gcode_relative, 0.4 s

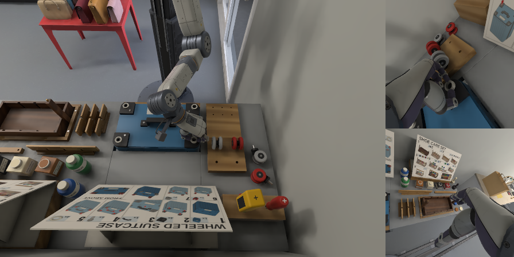R 446 68 466, 0 0 -100, 100 0 0, 96, tips 15 -12 123, 21 106 124, 4 106 125, -13 107 122, -28 104 102. L 356 567 44, 0 0 -100, 48 -88 0, 10, tips 17 -29 106, 18 -64 108, 6 -45 66, -10 -41 59, -21 -41 53. Base. Camera 618 762 723, -38 -30 -87, -63 78 1

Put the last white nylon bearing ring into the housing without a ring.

T2 G91 G1 X-1.3 Y-0.1 Z-8.3 A0.2 B-0.2 C0.0 S7.2
